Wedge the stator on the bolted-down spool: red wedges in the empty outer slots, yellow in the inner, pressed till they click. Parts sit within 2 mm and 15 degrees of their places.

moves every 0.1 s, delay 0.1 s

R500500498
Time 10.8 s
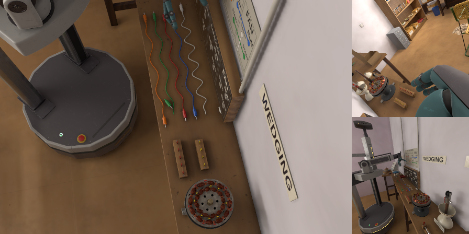C569 R507742425562540433422530445093t515490622i521603619m504605623r487605619l472601598e473721470

B501498500
B504493500
B509485500
B514477500
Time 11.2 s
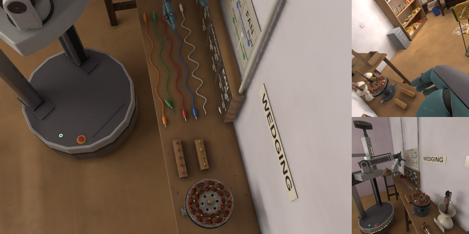C569 R506742423562540433422529445093t515490622i521603619m504605623r487605619l472601598e473721469

B518469500
B522463500
B526457500
B529452499
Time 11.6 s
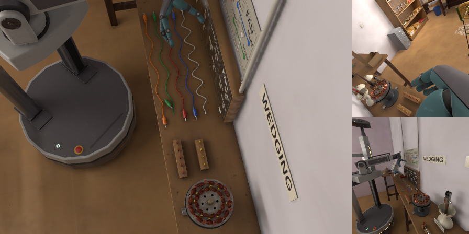C569 R503742404562540433422529445093t515490622i521603619m504605623r487605619l472601598e470721449

B531447499
B533444500
B536441500
B537439500
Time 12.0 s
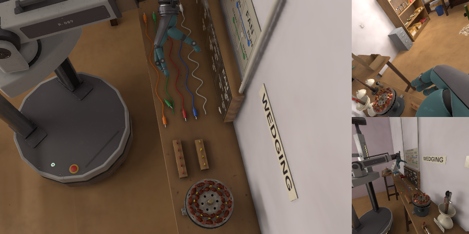C569 R499742377562540433422530445093t515490622i521603619m504605623r487605619l472601598e466721422

B537437500
B537438500
B536439499
B534442499
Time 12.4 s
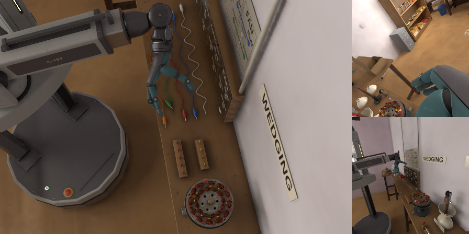C569 R495742346562540433422530445093t515490622i521603619m504605623r487605619l472601598e462721392

B533445500
B531449500
B528453500
B524459499
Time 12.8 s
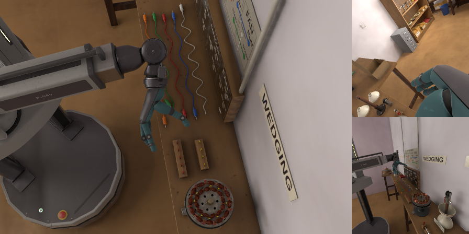C569 R491742321562540433422530445093t515490622i521603619m504605623r487605619l472602598e458721367

B520466500
B516473500
B512480500
B507488500
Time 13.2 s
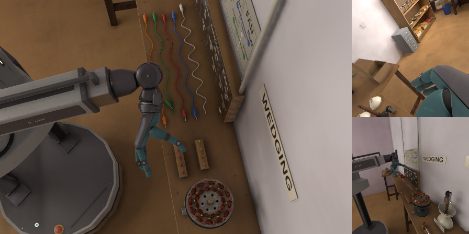C569 R489742307562540433422530445093t515490622i521603619m504605623r487605619l472602598e456721353

hold
hold
hold
hold
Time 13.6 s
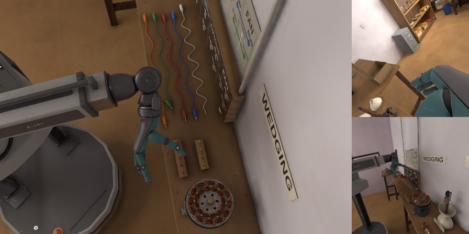C569 R489742306562540433422529445093t515490622i521603619m504605623r487605619l472602598e455721351

hold
hold
Ri499500500m500493501r500498501
Ri497500500m500469498r500479503l500492504
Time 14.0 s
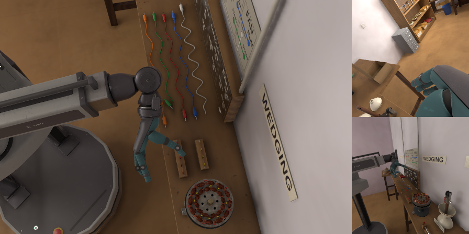C569 R489742306562540433422529445093t515490622i521603619m504604623r487605620l472602598e455721351

Ri495500500m501450485r500454495l502470507
Rm502447472r503436471l507443493
Ri497500500m502464472r504451461l509443472
Rr503476469l508464470
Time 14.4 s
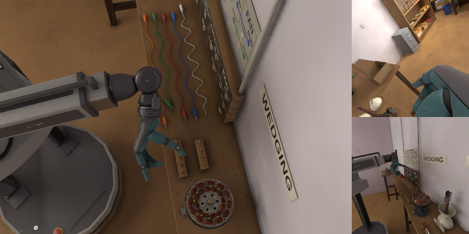C569 R489742306562540433422529445069t515490622i516603619m505544600r490539598l478546595e455721351

Rm501494492r501493485l504487477
Rm500496493r500498496
R501499498t500502500i500498501m500498494r501498494l501499495
R502496496497499498500t500506500i500495502
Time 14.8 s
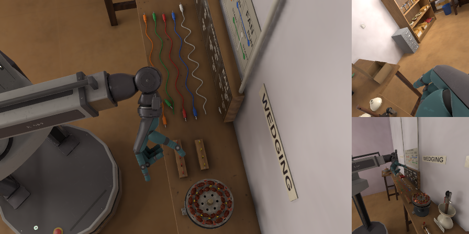C569 R489742306562540433422529445064t515490622i515603619m506537589r491532582l481533572e456721351

R504492494494497496500t500509500i500492502r500499496l501500499
R507487491490495494500t500510500i500491502
R509481490486493492500t500509498i500491500
R509476492485492491500t500510492i500491495
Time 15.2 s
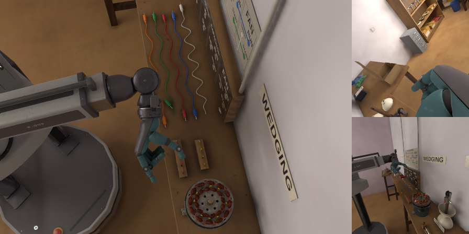C569 R491737303568529432426528438050t515500622i515594621m506537587r491532579l482533571e454722351

R509474494485491491500t500511488i500491490
R509472497485491491500t500509488i500491486
R509470499485491491500t501509491i501490489
R510468502485491492500t501509494i501490494
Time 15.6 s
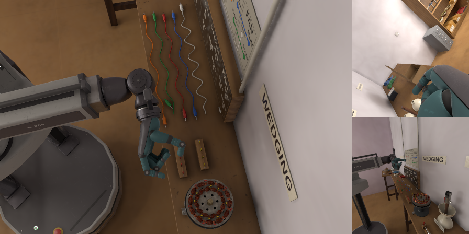C569 R496723302579502439440521423028t516515608i516579608m506537587r491532579l482533571e449724350

R513467505484490492500t502510496i502490498
R514466508484490492500t501510497i501491499
R514465510484489493500t501511499i501490499
R513463513484489494500t500510500i501490499
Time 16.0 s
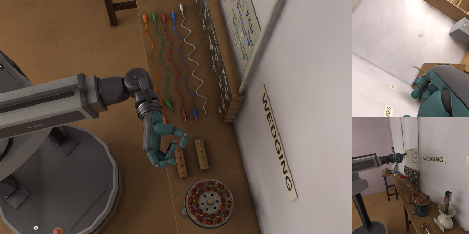C569 R502708306586481453453507412010t517527604i517568605m506537587r491532579l482533571e448723349

R512463515484489494500t500507500i501495499
R511464518484489494500t500505500i501495499
R509465520484489494500t500499499i500497498r500499499
R508466522484489495500t501503496i502489494m500498497r500499496l501499497
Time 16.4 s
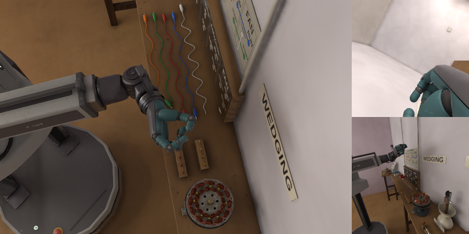C569 R506694314589467470465492407000t517535604i519561604m506537587r491532579l482533571e448721349

R507467523483490496500t500497500i500499500m500499500r500500499l501500500
R507469525483490497500t500501501m500500501l500500501
R506471526483490498500t500501502
R505473527482490499500
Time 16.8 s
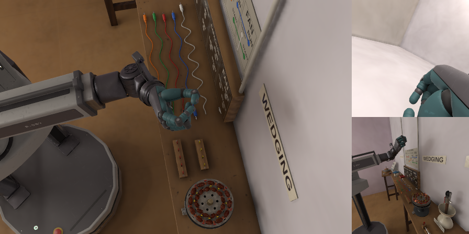C569 R509679327591458494479468408000t518535604i519558604m506536587r491532578l482532570e448717349

R505475528482490499500
R505479529482491500500
R504483529482492502500
R504487528482492503500
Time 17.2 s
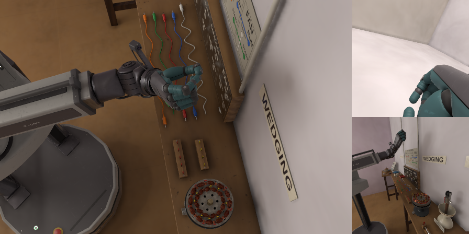C569 R511670340591461516491445417000t518536604i519559604m506536587r491532578l481532570e447714348

R504490528482493503500
R505494527482494504500
R506499526482494506500
R507504523482495507500
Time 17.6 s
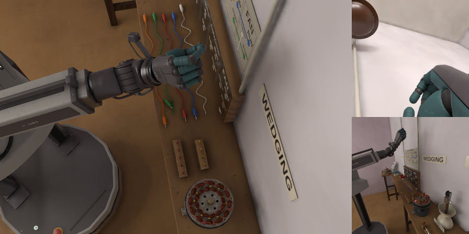C569 R514668353591473533502425434000t518536604i519559604m506536587r491532578l481532570e446711348

R507508521482496508500
R508512519482498508500
R509516517483499509500
R510521514483499510500
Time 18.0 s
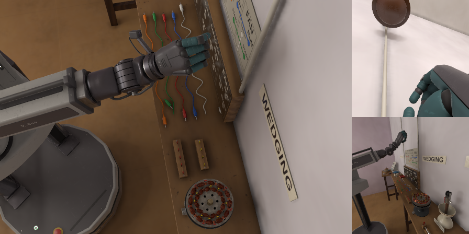C569 R517674362592494540513411455000t518536604i519559604m506536587r491532578l481532570e446710347

R510524511484500511500
R511528507484501512500
R511531504485502512500
R511534501485503512500
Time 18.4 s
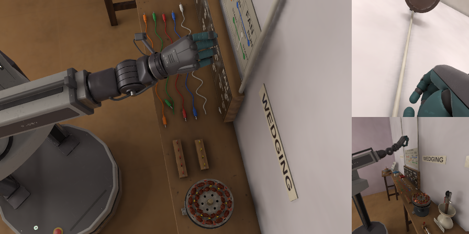C569 R522686367591518537528407476000t518536604i519559604m506536587r491532578l481532570e446712347

R510537499486504513500
R510539496486504513500
R509542494486505513500
R509544490486506514500
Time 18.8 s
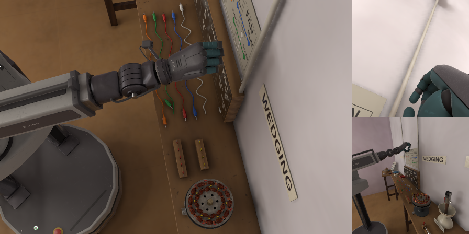C569 R526704366588541525544410493000t518536604i519559604m506536587r491532578l481532570e447715346

R507545488487506514500
R506547486488507513500
R504547485487507513500
R502548483487507514500
